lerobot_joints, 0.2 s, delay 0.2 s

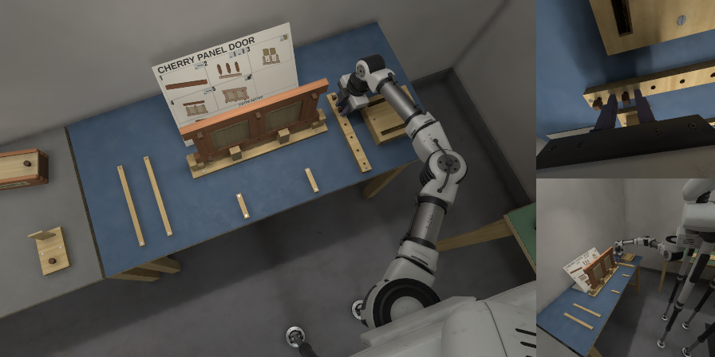R joints 53 85 -99 60 102 -79 -85, 836 -209 45, -1 21 -98, -100 -1 1, 30. Torso joints 687. Base. Camera 371 227 1228, 26 -10 -96, -35 -94 0
{"j1.pos": 53.2, "j2.pos": 84.6, "j3.pos": -98.8, "j4.pos": 60.2, "j5.pos": 101.9, "j6.pos": -78.8, "j7.pos": -85.4, "grip.pos": 27, "t1.pos": 686.8, "forward.pos": 0.0, "left.pos": 0.0, "turn_left.pos": 0.0}

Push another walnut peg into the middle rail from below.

{"j1.pos": 53.2, "j2.pos": 84.6, "j3.pos": -98.8, "j4.pos": 60.2, "j5.pos": 101.9, "j6.pos": -78.8, "j7.pos": -85.4, "grip.pos": 0, "t1.pos": 686.8, "forward.pos": 0.1, "left.pos": 0.2, "turn_left.pos": 0.0}
